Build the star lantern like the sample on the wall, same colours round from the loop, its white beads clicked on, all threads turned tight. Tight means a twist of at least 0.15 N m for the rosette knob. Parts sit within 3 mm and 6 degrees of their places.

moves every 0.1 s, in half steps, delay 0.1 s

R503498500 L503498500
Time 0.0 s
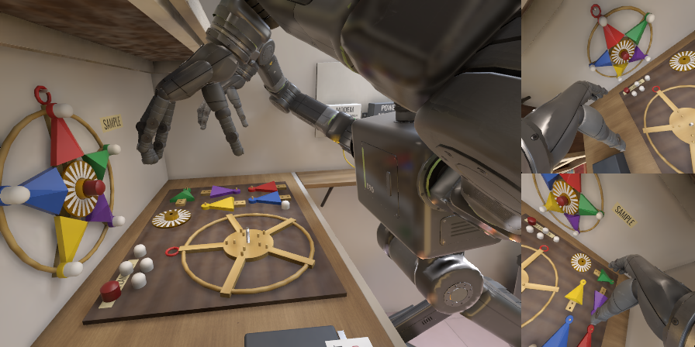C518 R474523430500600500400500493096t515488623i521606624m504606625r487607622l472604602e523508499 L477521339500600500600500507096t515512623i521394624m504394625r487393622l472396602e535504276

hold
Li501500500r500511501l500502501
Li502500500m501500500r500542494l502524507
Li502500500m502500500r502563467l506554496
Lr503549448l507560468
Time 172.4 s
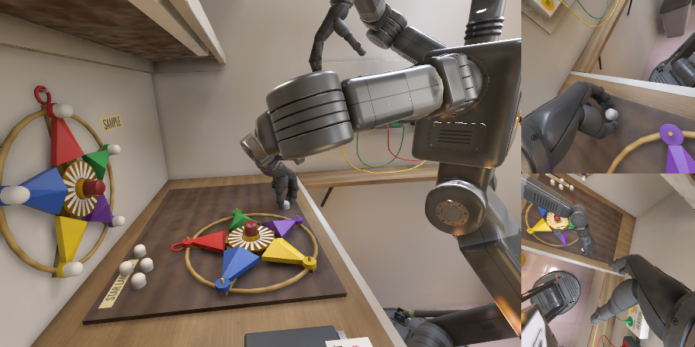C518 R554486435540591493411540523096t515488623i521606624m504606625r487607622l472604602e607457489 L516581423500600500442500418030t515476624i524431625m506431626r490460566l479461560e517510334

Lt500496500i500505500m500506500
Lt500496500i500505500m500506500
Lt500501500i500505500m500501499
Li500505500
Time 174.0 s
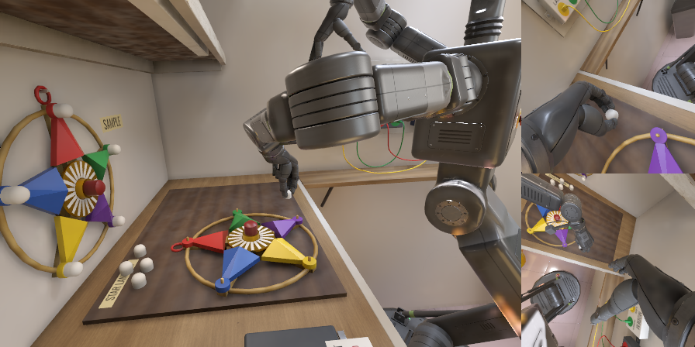C518 R554486436540591493411541522096t515488623i521606624m504606625r487607622l472604602e607457489 L517569417500600500453500412016t516471625i524440625m506439626r490460559l479460553e524504324

L520498418498454499500t500487497i499505499m500508497r500499499l500499499
L517514434500462500500t500485496i499506499
L511524455500474500500i499506498m500509496l500499499
L507526475498486499500r499499499
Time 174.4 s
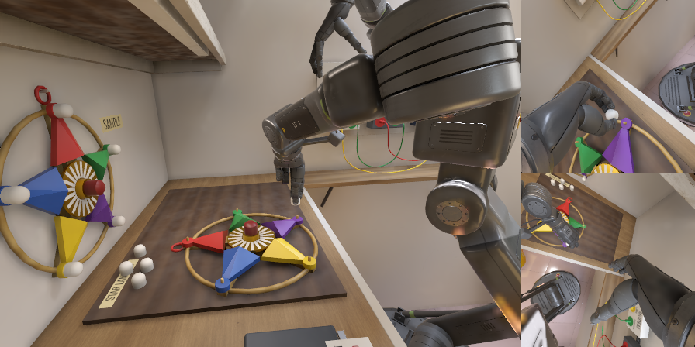C518 R554486435540591493411540523096t515488623i521606624m504606625r487607622l472604602e607457489 L521568400500600500483500402016t515471625i524440625m506438626r490459557l478459552e541495309

L502522491498494499500
L500514500r500499499
hold
hold
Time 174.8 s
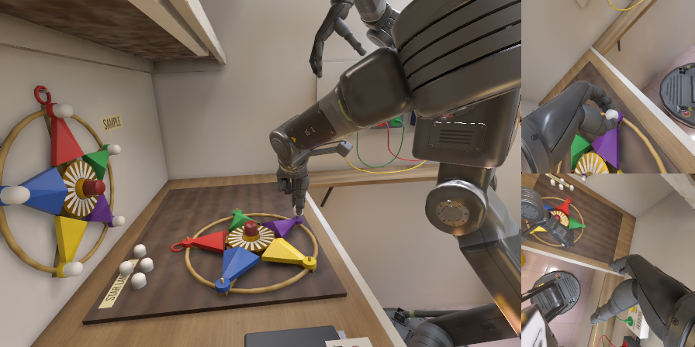C518 R554486435540591493411540523096t515488623i521606624m504606625r487607622l472604602e607457489 L522573397500600500490500401016t515471625i524440625m506439626r490458556l478458551e544494308

hold
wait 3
L499500504
hold
hold
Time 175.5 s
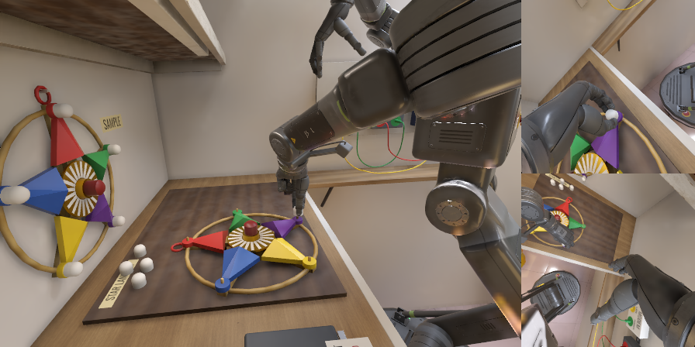C518 R554486435540591493411540523096t515488623i521606624m504606625r487607622l472604602e607457489 L522573397500600500489500401016t515471625i524440625m506439626r490458556l478458551e543494308

L503498503
hold
hold
L499500504
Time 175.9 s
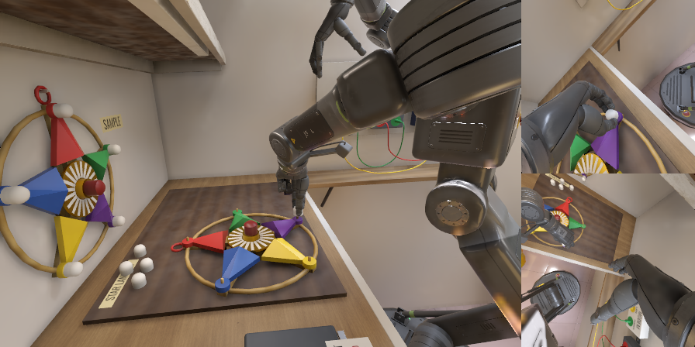C518 R554486435540591493411540523096t515488623i521606624m504606625r487607622l472604602e607457489 L522573397500600500489500401016t515471625i524440625m506439626r490458556l478458551e543494308

L499502504500500503500
L500506503
L503510503
L503510503
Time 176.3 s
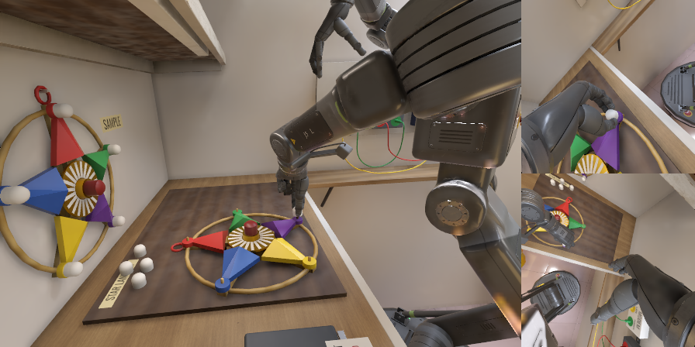C518 R554486435540591493411540523096t515488623i521606624m504606625r487607622l472604602e607457489 L522574397499600500489500401016t515471625i524440625m506439626r490458556l478458551e543494308

L500510503
L500508503
hold
hold
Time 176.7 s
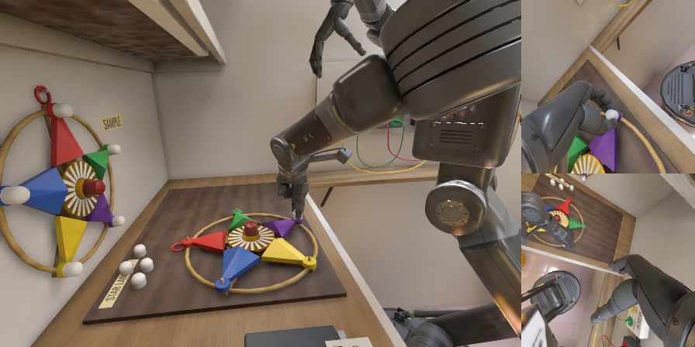C518 R554486435540591493411540523096t515488623i521606624m504606625r487607622l472604602e607457489 L522576397499600500489500401016t515471625i524440625m506439626r490458556l478458551e542494309

L502500501
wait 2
Lt500492498i500502499m500505498
L500498503t500501500i500501500m500501500
Li500499500m500499500
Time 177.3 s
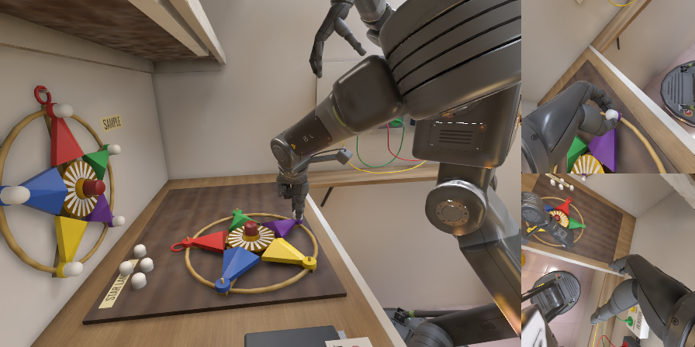C518 R554486435540591493411540523096t515488623i521606624m504606625r487607622l472604602e607457489 L522576397499600500489500401016t515471625i524440625m506438626r490458556l478458551e542494309

L500498503t500501500i500498500m500498500
Lt500501500i500497500m500498500
L500496503t500502500i500497500m500497500
L500490503t500504500i500494500m500494500r500500503l501502502
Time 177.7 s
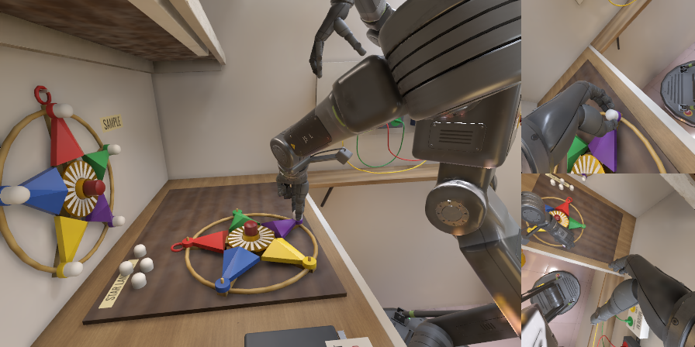C518 R554486435540591493411540523096t515488623i521606624m504606625r487607622l472604602e607457489 L522576397499600500489500401021t515473625i524438625m506436626r490458556l478458551e542494309

L502482501500500497500t500503499r500501504l501503503
L502478501t500501499r500503504l500502505
L500478503m500500499r500501505
L502486504l500500503
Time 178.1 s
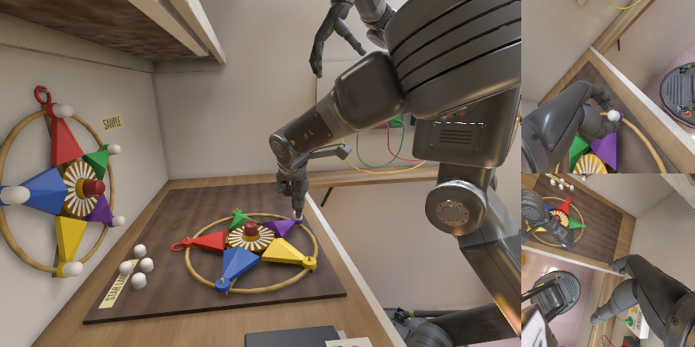C518 R554486435540591493411540523096t515488623i521606624m504606625r487607622l472604602e607457489 L522573397500600500489500401029t515476624i524432625m506431626r490459560l479461554e543494309

Lr500500504
Ll501500502
Lr500500502
Ll500500502
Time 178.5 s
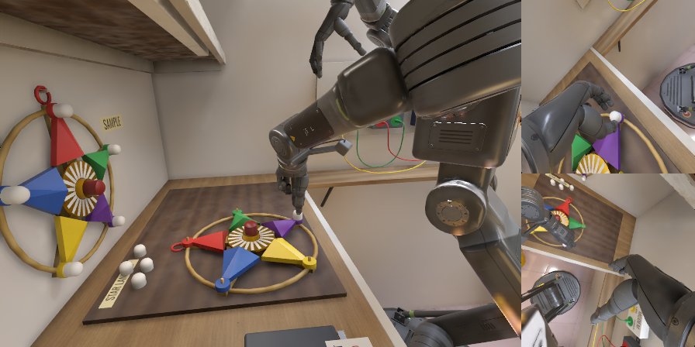C518 R554486435540591493411540523096t515488623i521606624m504606625r487607622l472604602e607457489 L522572397500600500489500401029t515476624i524432625m506431625r490460565l479461558e543494308

Lt500496500i500505500m500505500
Lt500490500i500510500m500510500l500500501
Lt500490500i500510500m500511500
Lt500492500i500505500m500504500
Lt500498500i500503500m500503500
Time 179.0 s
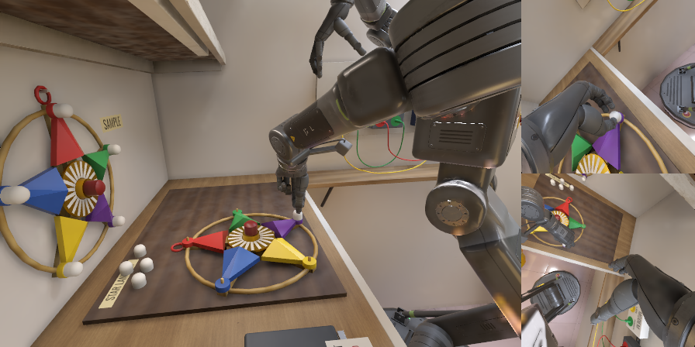C518 R554486435540591493411540523096t515488623i521606624m504606625r487607622l472604602e607457489 L522572397500600500489500401012t515468624i524440625m506440625r490460566l479461560e543494308

Lt500498500
Lt501493498i499505499m500504499l500500499
Lt500500501i500501500m500501500l501500500
L499498502t500494498i499503499m500503499
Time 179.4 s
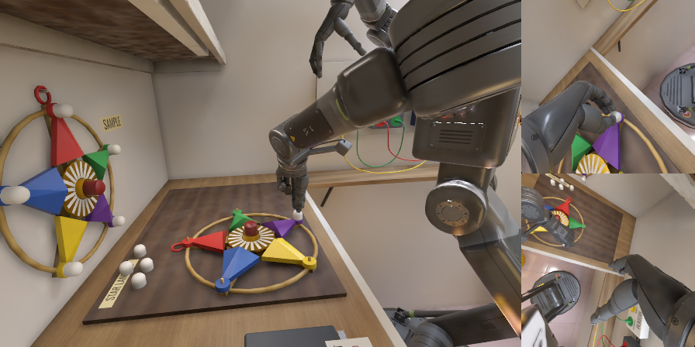C518 R554486435540591493411540523096t515488623i521606624m504606625r487607622l472604602e607457489 L522572397500600500489500401004t516463624i524444625m506444625r490460566l479461559e543494308

L497498500t501485494i498507497m500507496r500500497l500499498
L497500500t499502501i500498501m500499501r500500501l499500500
L499504502m500496502l500500501
L500506503i501497501
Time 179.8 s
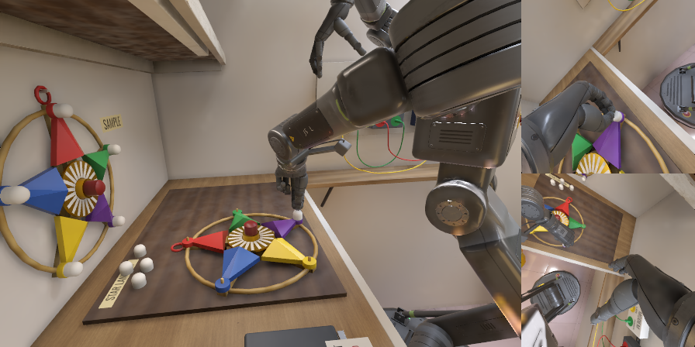C518 R554486435540591493411540523096t515488623i521606624m504606625r487607622l472604602e607457489 L521572397501600500489500401000t515457622i523447624m506447623r490460564l479461558e543494308

L502508501
L502510501
L502514501t501500500
L503518500m500498502
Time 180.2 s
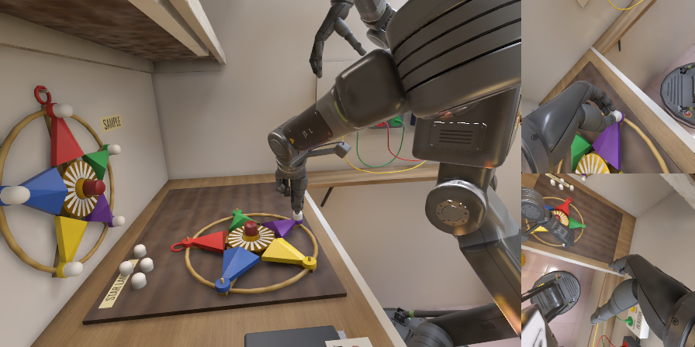C518 R554486435540591493411540523096t515488623i521606624m504606625r487607622l472604602e607457489 L521573397500600500489500401004t514463625i524444625m506445624r490460567l479461560e543494309

L501520498m501497503
L501524498m501496503
L501528498498500499500m501495504
L503532497t501498499
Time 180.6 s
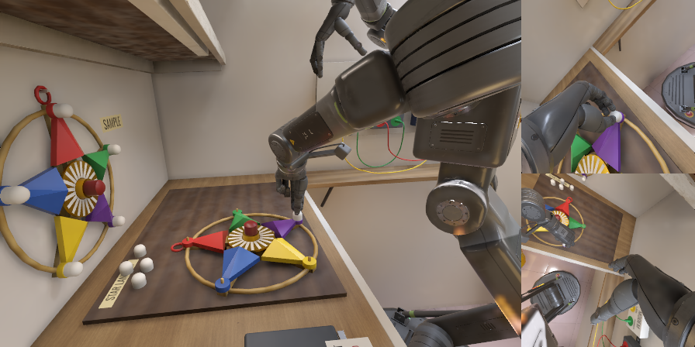C518 R555486435540592493411540523096t515488623i521606624m504606625r487607622l472604602e607457489 L521574398499600501489501401005t515465625i524444625m506446623r490459567l479461560e542494309

L497500503500500500500m500493505
Lt501497499
Lm500493505
Lm500501499
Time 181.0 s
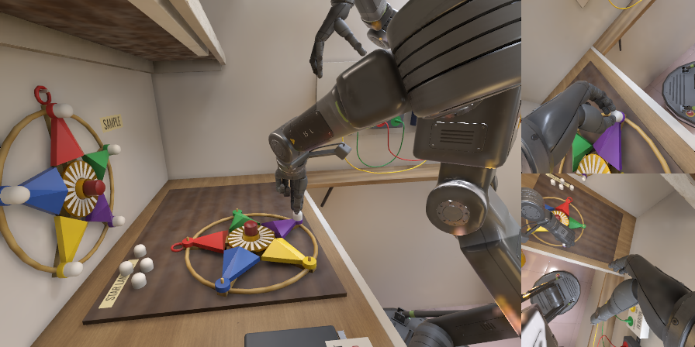C518 R554486435540591493411540523096t515488623i521606624m504606625r487607622l472604602e607458489 L521573398499600501489501401007t515464624i524444625m506441627r490459567l479461560e543494309

Lt500498500m500503498
Lm500504498
Lt500501500i500497500m500499499
L500494503t500508500i500491500m500492499
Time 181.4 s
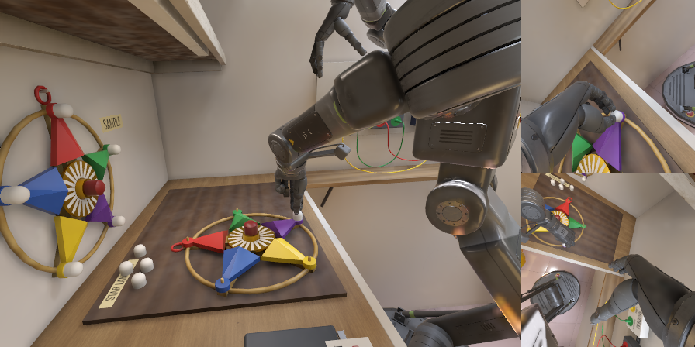C518 R554486435540592493411540523096t515488623i521606624m504606625r487607622l472604602e607457489 L521573398499600501489501401006t515464624i524443625m506442626r490459567l479461560e542494309

L500484503t500514500i500487500m500487500
L496470499t500515500m500490500
L490458497500496500500t500507500
L470456486500490500500t500501500
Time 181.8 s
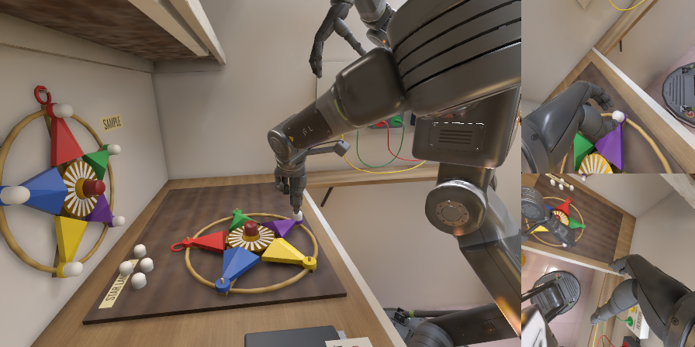C518 R554486435540591493411540523096t515488623i521606624m504606625r487607622l472604602e607457489 L520571398499600501489501401030t515476624i524431625m506431625r490459567l479461560e544493308

L446460477498484499500
L417472463498478499500
L394484453498470499500
L381492444500466500500
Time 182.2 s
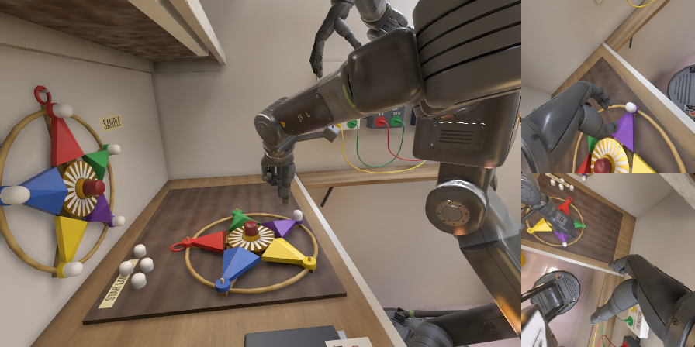C518 R554486435540591493411540523096t515488623i521606624m504606625r487607622l472604602e607457489 L510563393499600501499501400032t515477624i524430625m506430625r490459567l479461560e547493307

L376496443500464500500
L375498442500464500500
L375498442497466500500
L375498442497466500500
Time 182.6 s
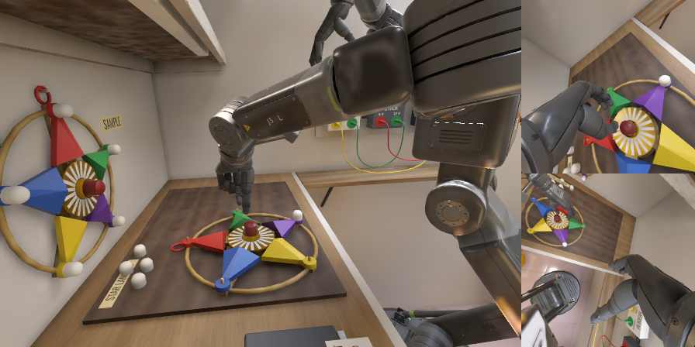C518 R554486435540591493411540523096t515488623i521606624m504606625r487607622l472604602e607457489 L486563381500600501523501403032t515477624i524430625m506430625r490459567l479461560e544494308

L376500443499464502500
L376502443499464502500
L378506444499466502500
L391516450497468500500
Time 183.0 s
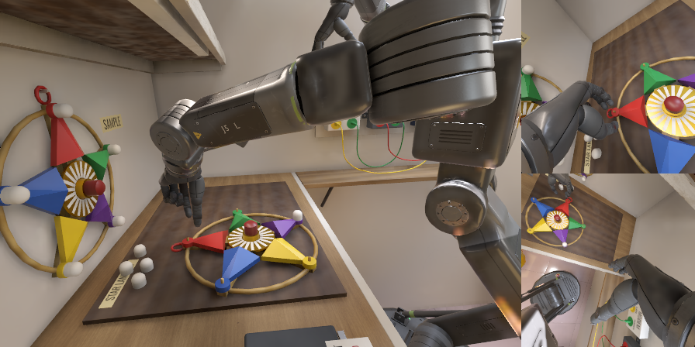C518 R554486435540591493411540523096t515488623i521606624m504606625r487607622l472604602e607457490 L460563369501600501546500411032t515477624i524430625m506430625r490459567l479461560e536497313

L408528458497474500500
L437536472499482502500
L461538484499488502500
L485530493
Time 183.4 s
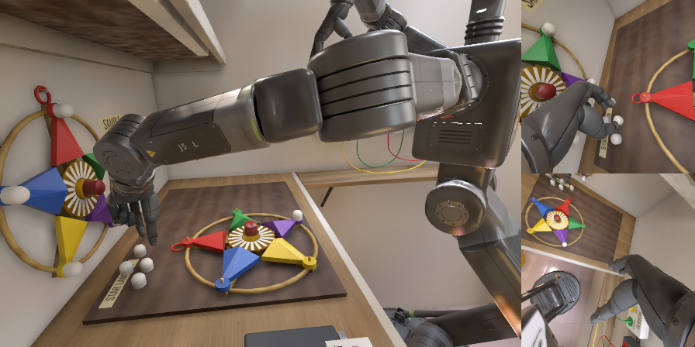C518 R554486435540591493411540523096t515488623i521606624m504606625r487607622l472604602e607457490 L441568360501600500562499421032t515477624i524430625m506430625r490459567l479461560e527503321

L497520497
L502510501
hold
hold
